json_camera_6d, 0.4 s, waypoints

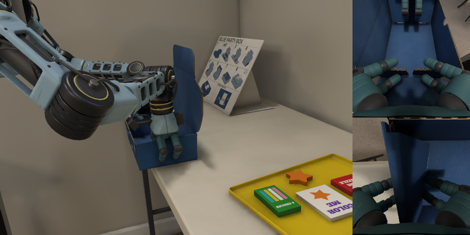R -24 112 906, 9 95 30, -25 -27 93, 37, tips 19 -24 110, 19 29 113, -19 29 113, -19 -25 110. L -82 20 1096, 26 82 -52, -96 16 -22, 42, tips 19 29 113, 19 -30 114, -19 -28 112, -19 29 113. Base. Camera 389, -9 -95 -30
{"right": {"position": [-0.024, 0.112, 0.906], "rotation": [-0.964, 0.159, -0.215, -0.252, -0.273, 0.929], "gripper": 0.037, "thumb": [0.019, -0.024, 0.110], "index": [0.019, 0.029, 0.113], "middle": [-0.019, 0.029, 0.113], "ring": [-0.019, -0.025, 0.110]}, "left": {"position": [-0.082, 0.020, 1.096], "rotation": [0.096, -0.553, -0.828, -0.962, 0.163, -0.220], "gripper": 0.042, "thumb": [0.019, 0.029, 0.113], "index": [0.019, -0.030, 0.114], "middle": [-0.019, -0.028, 0.112], "ring": [-0.019, 0.029, 0.113]}, "base": [0.000, 0.000, 0.000]}

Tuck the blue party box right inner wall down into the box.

{"right": {"position": [-0.022, 0.118, 0.902], "rotation": [-0.964, 0.158, -0.215, -0.252, -0.272, 0.929], "gripper": 0.030, "thumb": [0.019, -0.016, 0.109], "index": [0.019, 0.029, 0.113], "middle": [-0.019, 0.029, 0.114], "ring": [-0.019, -0.018, 0.109]}, "left": {"position": [-0.082, 0.024, 1.097], "rotation": [0.100, -0.554, -0.826, -0.963, 0.157, -0.221], "gripper": 0.044, "thumb": [0.019, 0.029, 0.113], "index": [0.019, -0.034, 0.115], "middle": [-0.019, -0.029, 0.113], "ring": [-0.019, 0.029, 0.113]}, "base": [0.000, 0.000, 0.000]}
